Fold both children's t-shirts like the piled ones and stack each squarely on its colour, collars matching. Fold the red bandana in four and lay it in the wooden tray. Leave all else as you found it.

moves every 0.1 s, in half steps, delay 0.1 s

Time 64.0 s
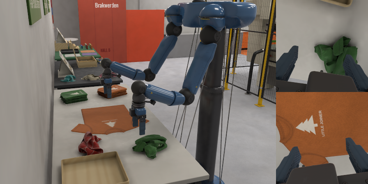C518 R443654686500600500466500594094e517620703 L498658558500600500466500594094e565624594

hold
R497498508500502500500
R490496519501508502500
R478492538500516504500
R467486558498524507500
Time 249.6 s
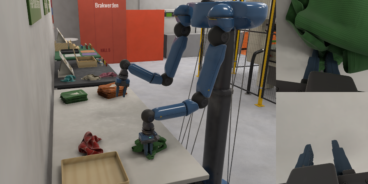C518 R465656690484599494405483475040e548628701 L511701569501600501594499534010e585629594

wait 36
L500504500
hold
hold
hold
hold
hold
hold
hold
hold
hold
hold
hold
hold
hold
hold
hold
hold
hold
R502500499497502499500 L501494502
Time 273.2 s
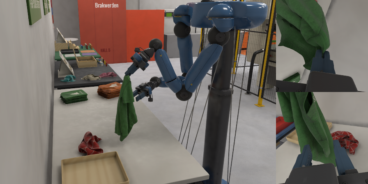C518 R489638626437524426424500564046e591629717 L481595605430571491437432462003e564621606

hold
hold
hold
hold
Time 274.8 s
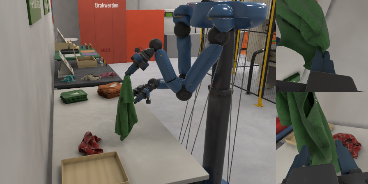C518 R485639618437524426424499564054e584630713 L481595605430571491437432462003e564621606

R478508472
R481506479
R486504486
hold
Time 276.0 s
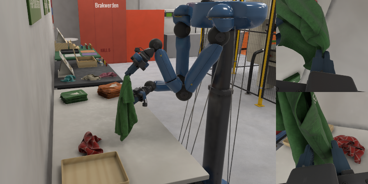C518 R480641612437524426424500564038e578631708 L481595605430571491437432462003e564621606

R500498500500500500490
R500500500500500500493
hold
hold
R502498499500500500504
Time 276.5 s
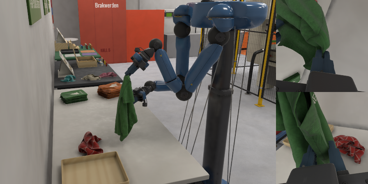C518 R480641612437524426424500564028e578631708 L481595605430571491437432462003e564621606

hold
R501500502500500500490
R501500502
R500500500500500500490
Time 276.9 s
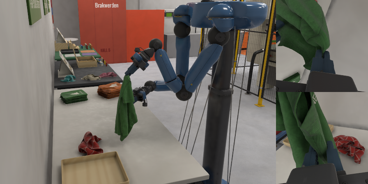C518 R480641612437524426424500564022e578631708 L481595605430571491437432462003e564621606

R500500500500500500490
R500500500500500500494
R500498500500500500495
hold
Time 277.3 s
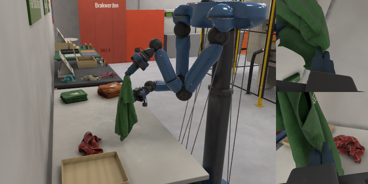C518 R480641612437524426424500564006e578631708 L481595605430571491437432462003e564621606

hold
hold
hold
hold
R502500499
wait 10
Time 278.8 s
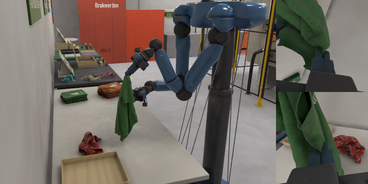C518 R480641612437524426424500564006e578631708 L481595605430571491437432462003e564621606

hold
hold
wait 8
R500500500500500500500
hold
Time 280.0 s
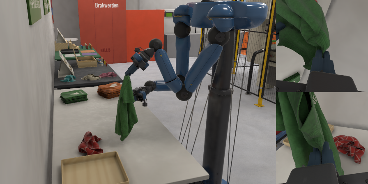C518 R480641612438524426423500564007e578631708 L481595605430571491437432462003e564621606

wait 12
R500498500500500500490
hold
hold
R501500502
hold
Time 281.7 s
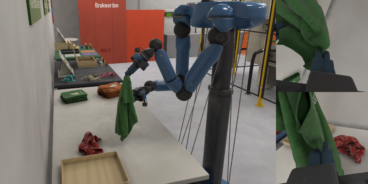C518 R480641612438524426423500564006e578631708 L481595605430571491437432462003e564621606

hold
hold
hold
hold
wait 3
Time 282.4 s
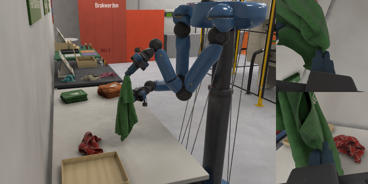C518 R480641612438524426423500564006e578631708 L481595605430571491437432462003e564621606

hold
hold
hold
hold
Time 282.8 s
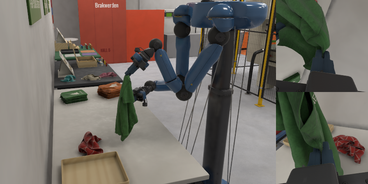C518 R480641612438524426423500564006e578631708 L481595605430571491437432462003e564621606

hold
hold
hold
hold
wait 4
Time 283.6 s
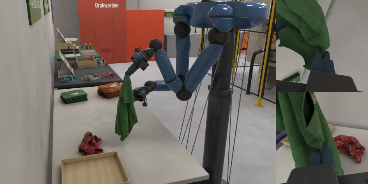C518 R480641612438524426423500564006e578631708 L481595605430571491437432462003e564621606

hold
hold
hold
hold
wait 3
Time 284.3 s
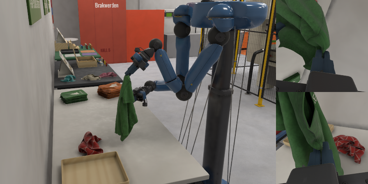C518 R480641612438524426423500564006e578631708 L481595605430571491437432462003e564621606

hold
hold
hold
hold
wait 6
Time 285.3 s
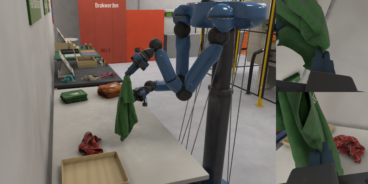C518 R480641612438524426423500564006e578631708 L481595605430571491437432462003e564621606

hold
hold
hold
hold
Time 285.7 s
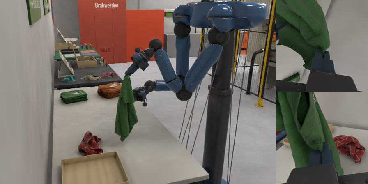C518 R480641612438524426423500564006e578631708 L481595605430571491437432462003e564621606

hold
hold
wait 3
R500498500
R499496503503500501500
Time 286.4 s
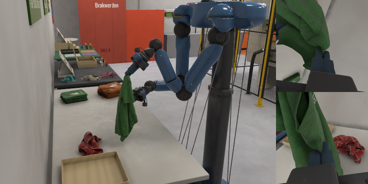C518 R480641613438524426423500564006e578631708 L481595605430571491437432462003e564621606

R497496508507498502500 L501498497
R496496512510498503500 L501498497498500501500
R496494517513498506500 L500498496
R493492520517496506500 L500500496497500499500
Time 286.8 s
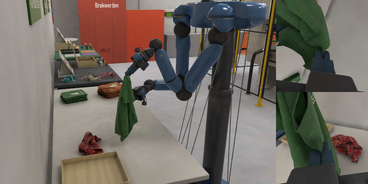C518 R479640614438526426423496563006e578631707 L481595605430571490437432462003e564621606

R490490525519496505500 L500498494496500500500
R489486528522496507500 L500498494496500500500
R489484528524496508500 L502498493496500500500
R489482526524496508500 L502498493
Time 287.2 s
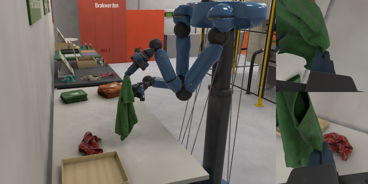C518 R477638619439534429421483559006e578631707 L481595603430571489437432464003e564621606

R490482525524496508500 L502498493497500499500
R490478525524496508500 L502498493496502500500
R490476525524496508500 L501500491496502500500
R490476523524496508500 L501500491496500500500
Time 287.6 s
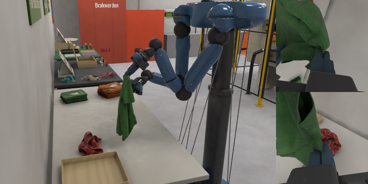C518 R475634625439543434421468552006e576631705 L481594602430571487436431466003e564621605

R490474523524494508500 L500498494496500500500
R489472521524494508500 L500498494
R491472521524496508500 L502498493496502500500
R492470518524496508500 L502498493
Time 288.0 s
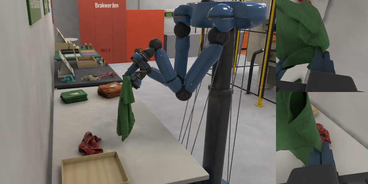C518 R473628630438551440422454542006e572631703 L481594600431571486436430468003e564621605

R492468518524496508500 L502498493496500500500
R491466516524496508500 L501498491496500500500
R492466514524496508500 L501498491496500500500
R494466511524494508500 L500498494496500500500
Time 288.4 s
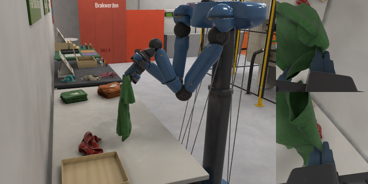C518 R471622634437558448424443530006e566631699 L481594599431570484435430471003e563621605

R494464511524494508500 L500498494496500500500
R494464511524496508500 L502498493496502500500
R495462508524496508500 L501498491
R496460506524496508500 L501500491496500501500
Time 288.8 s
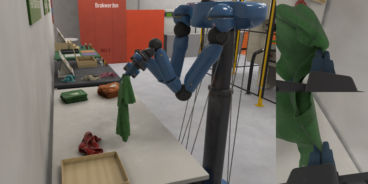C518 R469614637435563457426434515006e559629694 L481594597431570482434429474003e563621604

R495460504524496508500 L502498493496500500500
R497460503524496508500 L502498493496502500500
R497460503524496508500 L500498494496500500500
R498462501524496506500 L502500493496500500500
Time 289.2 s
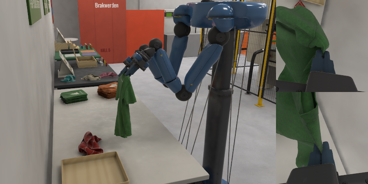C518 R468605638432566467430428500006e551627688 L481594595431570481434428477003e563621604

R497466499519496505500 L502498493
R499470496517496506500 L500498494498500501500
R499476496515496505500 L500498496496500500500
R499482498512498504500
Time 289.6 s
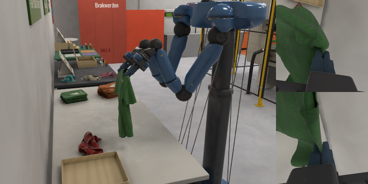C518 R468598637430567475434426486006e545624681 L481594594431569479434428478003e563621603

R500488500
R500492500503500503500 L500498500
R500496500503498501500
hold
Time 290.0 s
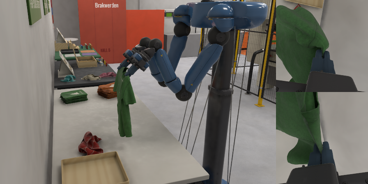C518 R468595637429567478436426481006e543622679 L481593593431569478434428479003e563621604

R502498499500500500500 L502500499
hold
hold
hold
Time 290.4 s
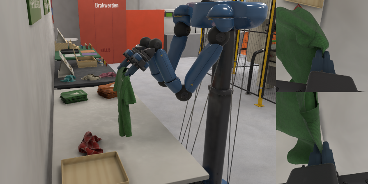C518 R468595637429567478436426480006e543622678 L481594593431569478434428479003e563621604

hold
hold
hold
L502500499
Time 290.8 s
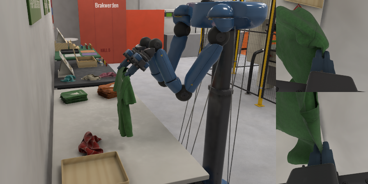C518 R468595637429567478436426480006e543622678 L481594593431569478434428479003e563621604

hold
hold
hold
hold
hold
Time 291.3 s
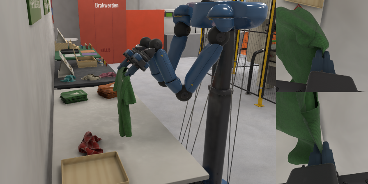C518 R468595637429567478436426480006e543622678 L482594593431569478434428479003e564621604

hold
hold
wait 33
L500504500503500501500
R500496500 L502508499507500502500
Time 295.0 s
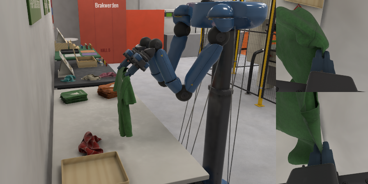C518 R468595637429567478436426480006e543622678 L482594593431569479434428479003e564621604

R501494497 L502512499511500502500
R501494497 L501518497516500502500
R501494497501500502500 L501524497519498504500
R500492496499500503500 L502528499523498504500
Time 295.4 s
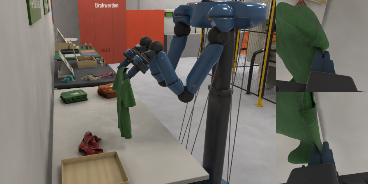C518 R468594637429567478436426480006e543622678 L482597593430570486435430472003e566622602

R502490495499500503500 L501528502526498505500
R502488495 L501530504526498505500
R500490496 L500532506526498505500
R500490496499500503500 L498530507526498505500
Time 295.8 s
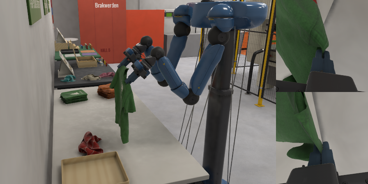C518 R468592635428566478437425481006e542621677 L482604594428569498438434458003e573625599

R503490497 L499530509527498504500
R503490497 L498530511527498504500
R500490496 L497528514526498505500
R500490496499500503500 L497526514526498505500
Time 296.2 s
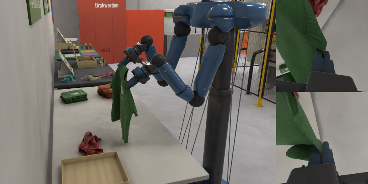C518 R468590634427565478438424481006e542621675 L481611596425566511441442444003e581628598

R502490495 L496526517527498504500
R502490495 L495524519527500504500
R500488496501500502500 L495524519526498505500
R500490496 L495522521526498505500
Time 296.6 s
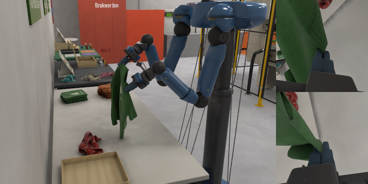C518 R468588633426564477439423481006e541620674 L480616600423560523443452433003e587629598

R502490495499500503500 L494520524526498505500
R503488497 L494520524527498504500
R503488497 L493518526527498504500
R500490496499500503500 L494516528526498505500
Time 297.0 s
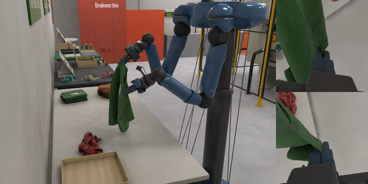C518 R469586632426563477440422481006e541619673 L478621605421551533446465424003e593630599

R500490496 L492516529526498505500
R502490495 L492512529527498504500
R502488495 L493510531527498504500
R502488495499500503500 L491508531526498505500
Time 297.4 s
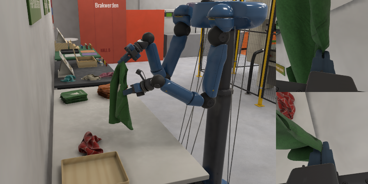C518 R469584631425562477441421482006e540618671 L476624611418540541448479417003e597631599

R502490495 L491508531525500503500
R501490497 L492506529522500502500
R501490497 L492504524520498503500
R501492497 L495502521516498502500
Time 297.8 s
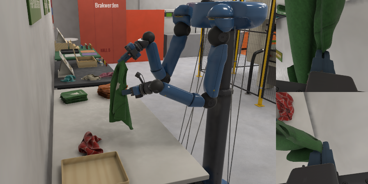C518 R469582630424561477442421482006e540617670 L474625618417530547449493414003e599631600

R501494497499500503500 L496500517511500502500
L498500511509500501500
L498500507504500500537
hold
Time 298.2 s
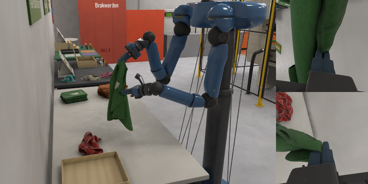C518 R469582630423560477443420482006e539617669 L474625621416524549450500414003e600631600

L498500501500500500500
R502498499 L500500500
hold
hold
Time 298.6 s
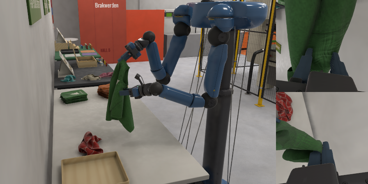C518 R469581629423560477443420483006e539617669 L473625621416524549450500414040e600631600

hold
hold
L502498499500500500510
L507496495
